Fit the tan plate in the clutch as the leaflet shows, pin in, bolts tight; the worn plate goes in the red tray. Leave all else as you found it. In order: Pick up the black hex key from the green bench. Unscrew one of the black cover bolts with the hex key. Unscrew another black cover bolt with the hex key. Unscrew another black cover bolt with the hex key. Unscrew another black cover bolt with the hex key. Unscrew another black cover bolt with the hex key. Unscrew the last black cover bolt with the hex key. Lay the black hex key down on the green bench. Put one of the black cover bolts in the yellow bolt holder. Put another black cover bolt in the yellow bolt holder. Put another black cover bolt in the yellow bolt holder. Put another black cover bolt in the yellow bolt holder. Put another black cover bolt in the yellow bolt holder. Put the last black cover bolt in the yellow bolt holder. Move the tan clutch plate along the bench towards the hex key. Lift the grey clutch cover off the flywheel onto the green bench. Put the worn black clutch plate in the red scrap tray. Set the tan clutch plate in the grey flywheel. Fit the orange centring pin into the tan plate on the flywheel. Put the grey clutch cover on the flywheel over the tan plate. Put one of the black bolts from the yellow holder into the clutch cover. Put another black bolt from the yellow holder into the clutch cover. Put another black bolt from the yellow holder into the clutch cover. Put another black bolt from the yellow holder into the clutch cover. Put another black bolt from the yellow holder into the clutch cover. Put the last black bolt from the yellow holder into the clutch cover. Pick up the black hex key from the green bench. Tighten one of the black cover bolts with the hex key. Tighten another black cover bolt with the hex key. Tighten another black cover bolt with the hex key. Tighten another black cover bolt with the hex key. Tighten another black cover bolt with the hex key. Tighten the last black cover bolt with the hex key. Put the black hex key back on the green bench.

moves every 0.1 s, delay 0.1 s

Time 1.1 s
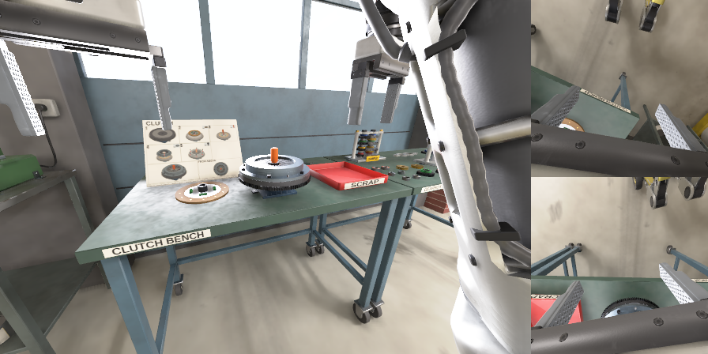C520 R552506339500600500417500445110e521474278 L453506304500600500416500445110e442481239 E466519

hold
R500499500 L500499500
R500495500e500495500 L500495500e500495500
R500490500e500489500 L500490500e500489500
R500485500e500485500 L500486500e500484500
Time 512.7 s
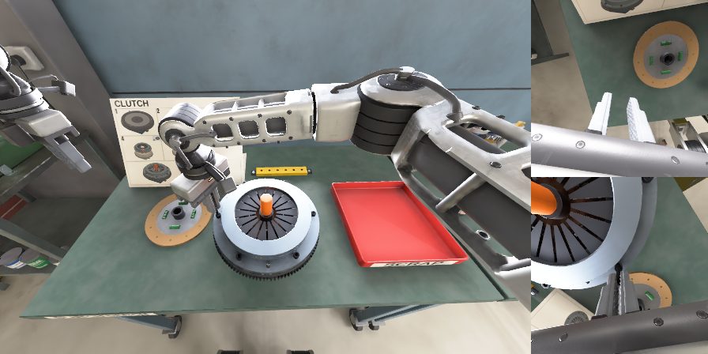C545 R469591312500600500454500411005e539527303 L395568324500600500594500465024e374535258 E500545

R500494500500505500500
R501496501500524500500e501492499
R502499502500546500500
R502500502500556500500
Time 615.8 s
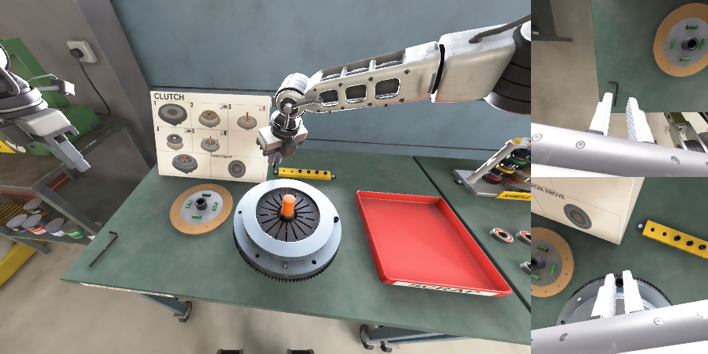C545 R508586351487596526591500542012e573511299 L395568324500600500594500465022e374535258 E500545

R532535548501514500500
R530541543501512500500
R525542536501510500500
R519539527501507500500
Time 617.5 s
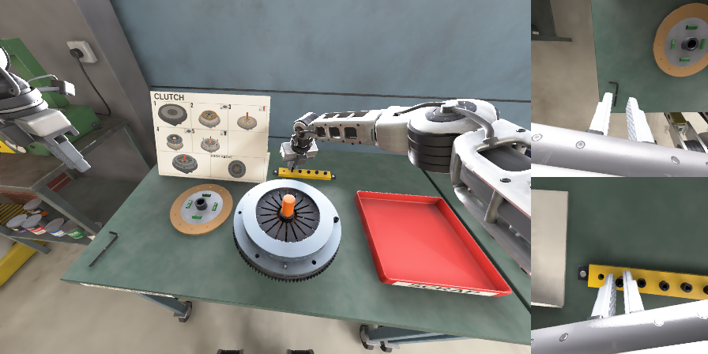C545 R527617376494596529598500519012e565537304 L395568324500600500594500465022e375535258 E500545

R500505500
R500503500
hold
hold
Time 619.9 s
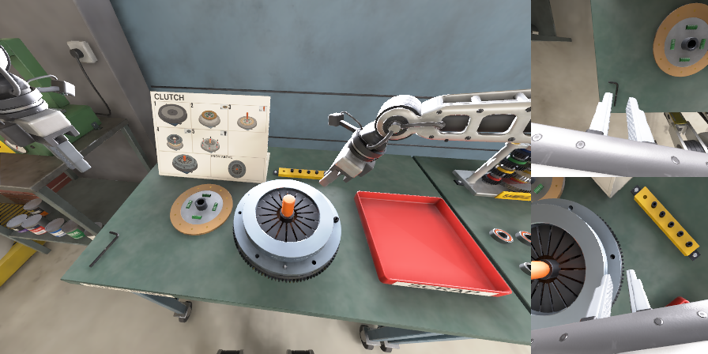C545 R543587325467592519548499588022e615518271 L395568324500600500594500465022e374535258 E500545

R518494445500476502500
R511504460500483502500
R503514476499490501500
R496523490
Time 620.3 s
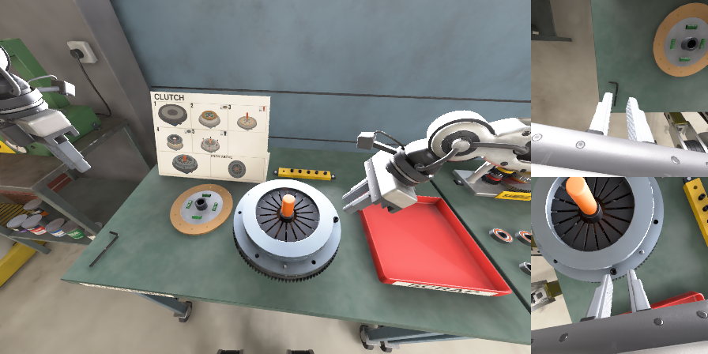C545 R547587308461591511525499597022e623523258 L395568324500600500594500465022e374535258 E500545

R492525499e496501512
R491521501500500500500e495499513
R494515501
R497508500
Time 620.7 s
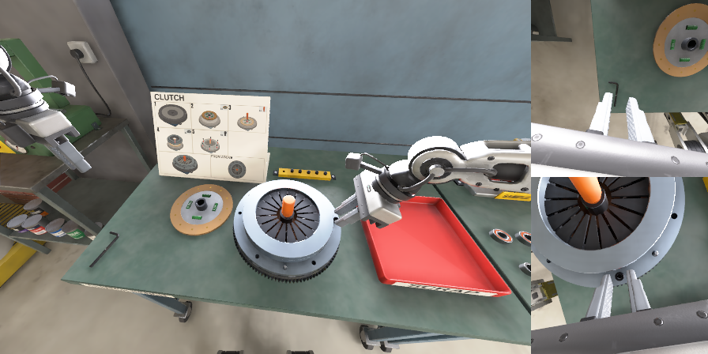C545 R544596307461591509523500597022e622524262 L395568324500600500594500465022e375535258 E500545

hold
hold
hold
R500500500500500500478
hold
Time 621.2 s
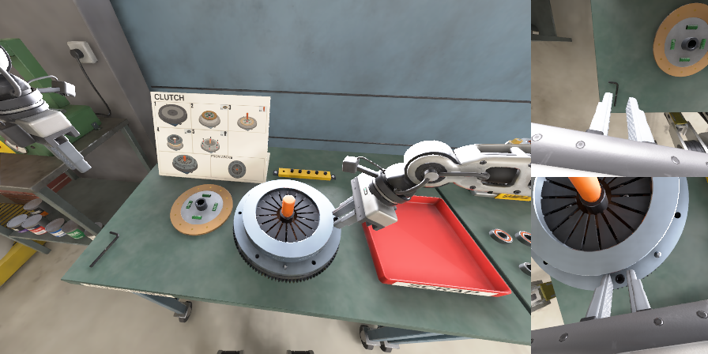C545 R544598307461591509523500597022e621525263 L395568324500600500594500465022e375535258 E500545

hold
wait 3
R500499500500499500500
R500498500500497500500
R500497500500494500500
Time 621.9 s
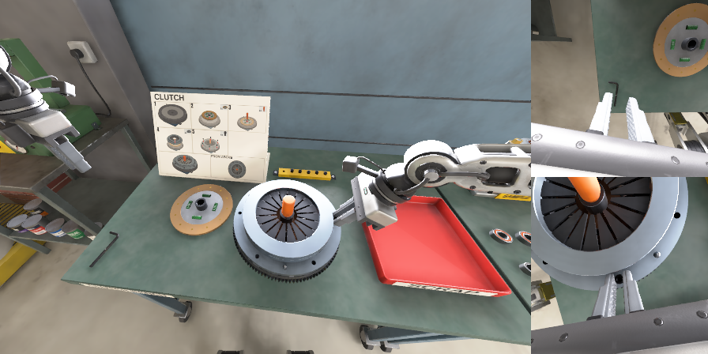C545 R544598307461591509522499598011e621524263 L395568324500600500594500465022e374535258 E500545

R500497500500492500500
R500498500500491500500
R500499500500491500500
R500500500500491500500
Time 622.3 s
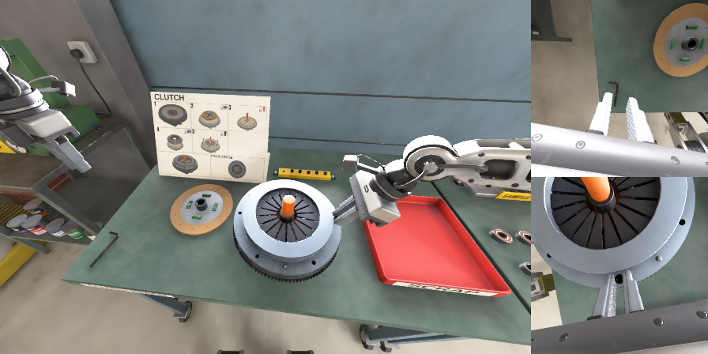C545 R544597307460591504509499600011e621524264 L395568324500600500594500465022e375535258 E500545

R500499500500493500500
R501495500500496500500
R502485500500498500500
R503475501
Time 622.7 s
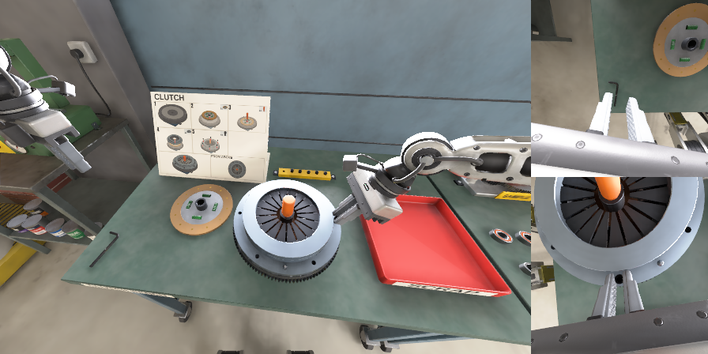C545 R544595307460591500501500600011e621524264 L395568324500600500594500465022e375535258 E500545

R502471505500501500500
R498474514500505500500e496489504
R489486533500512500500e486487521
R480497550500519500500e476487535
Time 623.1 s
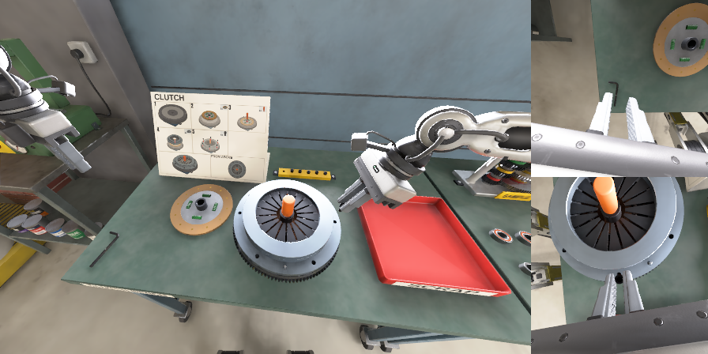C545 R544583312460591503506500600011e619519267 L395568324500600500594500465022e374536258 E500545

R476502558500525500500e469489540
R475504560500530500500e465490539
R476507561501532500500e461493538
R477512560501532500500e457495536
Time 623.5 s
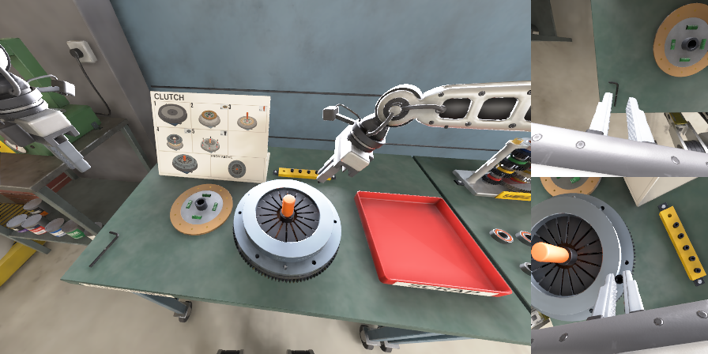C545 R534584337464592517544500590011e604515284 L395568324500600500594500465022e374535258 E500545

R478520557501531500500
R479528554501528500500
R481536550501523500500
R483539544501518500500
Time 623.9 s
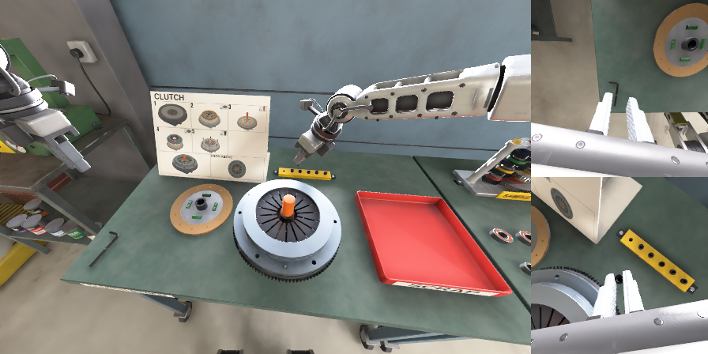C545 R525594361475592531577500563011e583519298 L395568324500600500594500465022e375535258 E500545

R486540535501513500500
R490537525501509500500
R495529513
R498521505500502500500
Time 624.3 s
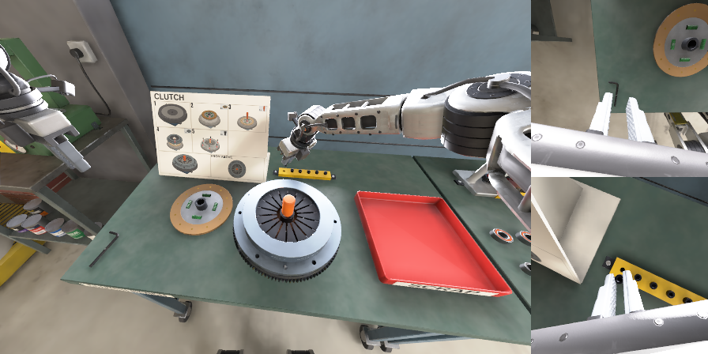C545 R519608374480592535587500550011e571529303 L395568324500600500594500465022e375535258 E500545

R500511501
hold
hold
hold
hold
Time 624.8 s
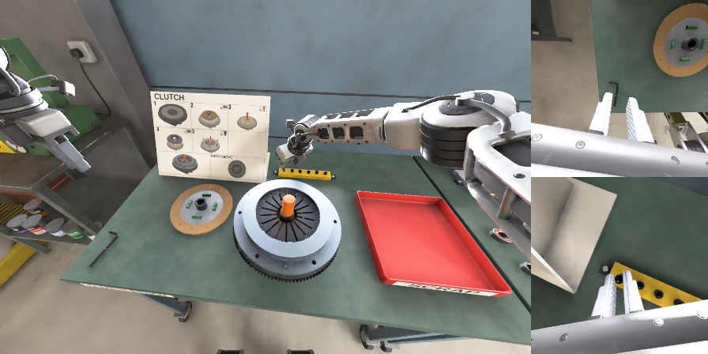C545 R519613375481592535588500548011e569533303 L395568324500600500594500465022e375535258 E500545

R501502500
R501504500
R501505500
R500505500
R500506500
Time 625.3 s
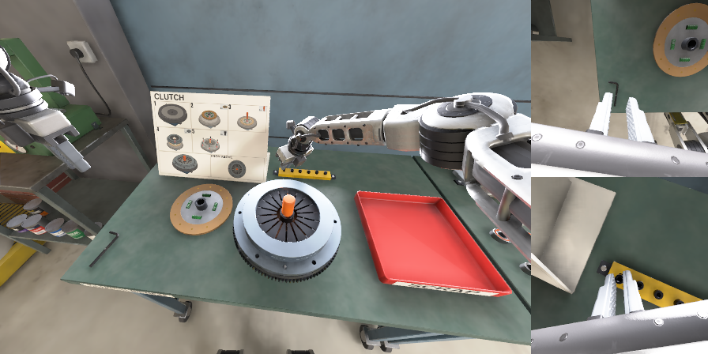C545 R519615375481592535588500548011e568535303 L395568324500600500594500465022e375535258 E500545

R500506500
R499505500
R499505500
R500504500
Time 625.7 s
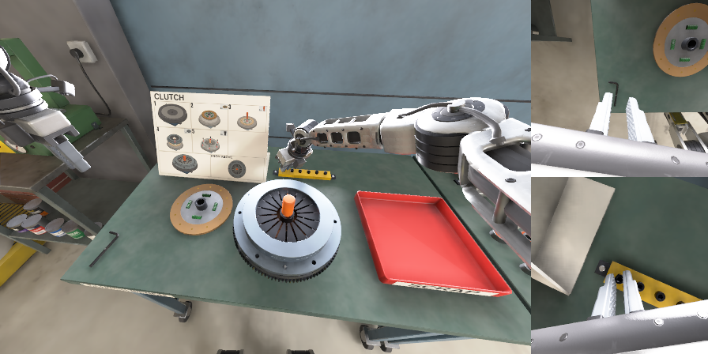C545 R519617375481592535588500548011e568536303 L395568324500600500594500465022e374535258 E500545

hold
hold
R500500500500500500510 L507505501500500500532
R500499500 L516512503
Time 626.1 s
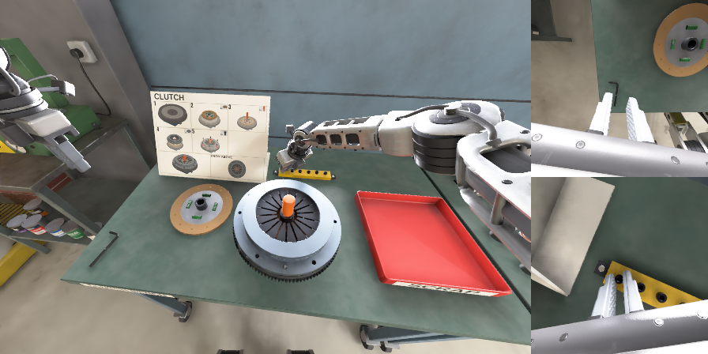C545 R519618375481592535588500548011e568537303 L395568324500600500594500465022e375535258 E500545

R500496500 L527519506
R500491500 L535525507
R500485500 L541529507
R501479499 L543531508
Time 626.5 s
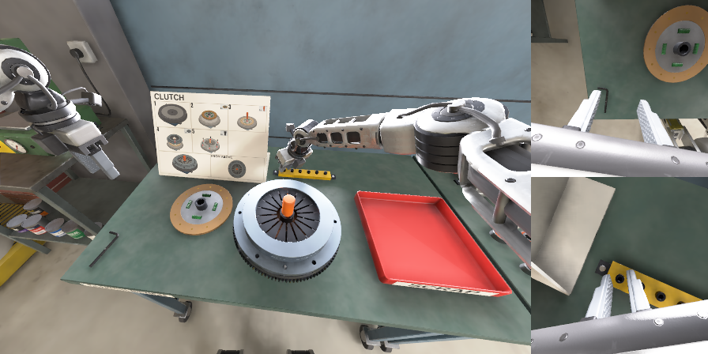C545 R519616375481592535588500548021e569534303 L408578326500600500594500465054e378540264 E500545

R503474495 L545532509
R506470488499500499500e515472495 L545532509
R514467473497501498500e524464491 L545532508
R522466459495502497500e533460484 L544531508500500500500
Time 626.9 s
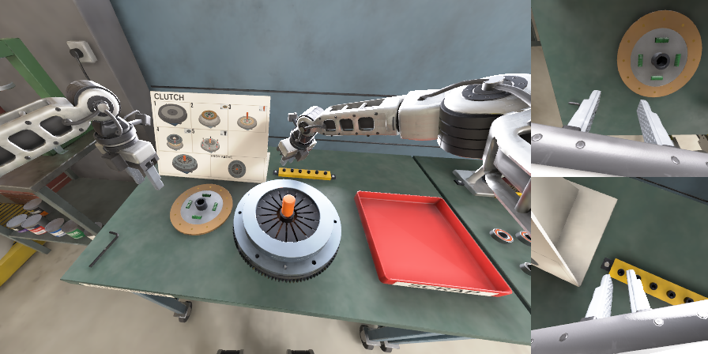C545 R521603371482592535588499548021e576522301 L428591330500600500594500465054e386547274 E500545

R526465451493503497500 L541529507
R527465449491504496500 L535527506
R527465449490504495500 L524522505
R527465448489504495500 L514517503
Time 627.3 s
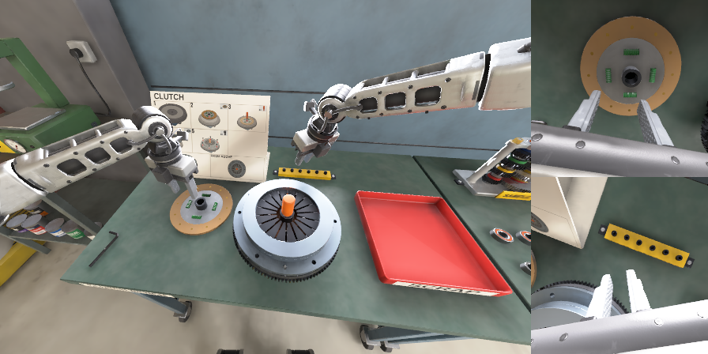C545 R531589353487595527590500544021e587510293 L443603332500600499594500465054e393553281 E500545

R527464448489504495500 L506509501
R527464448490504496500e525478469 L501503500
R526464448490504496500
R526464449490504496500
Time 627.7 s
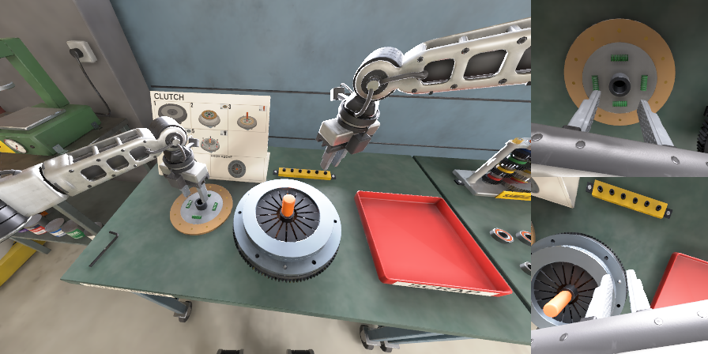C545 R544572328495599513593500538021e603498276 L447608333500600500594500465054e396555283 E500545

R524467454492503497500
R521471460493502498500
R516478470495501498500
R510486480497501498500
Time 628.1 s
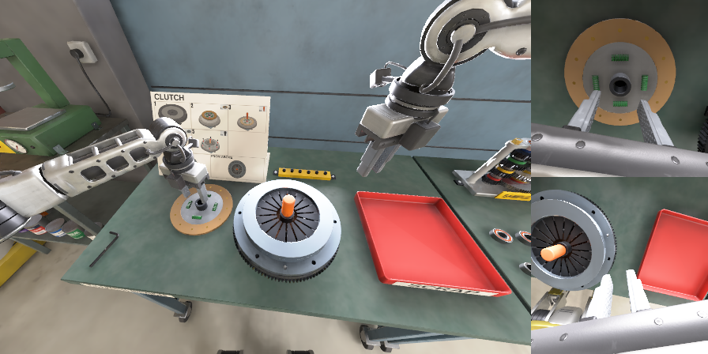C545 R552560310499600503594500534021e610496266 L447608333500600500594500465054e396555282 E500545

R505493490498500499500
hold
R500500500499500500500
hold
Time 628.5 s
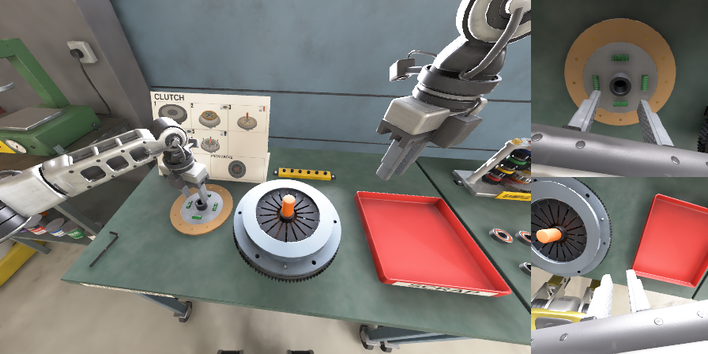C545 R555556305500600501594500534021e613497262 L447608333500600500594500465054e396555282 E500545

L500501501
L501506504
L502512506
L501518505
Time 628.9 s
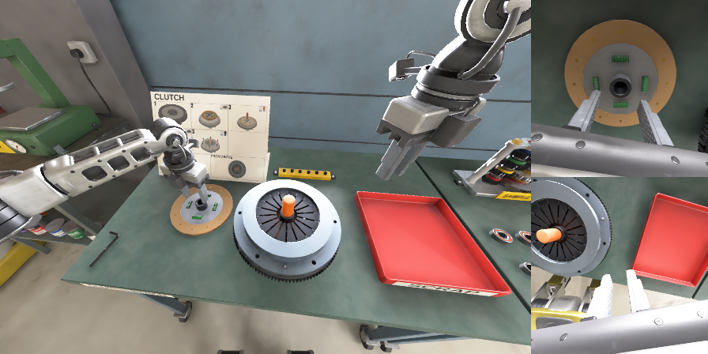C545 R555556305500600500594500534021e613497262 L447610334500600500594500465054e397556283 E500545

L501521503
L500520501
L500516500
L500508500
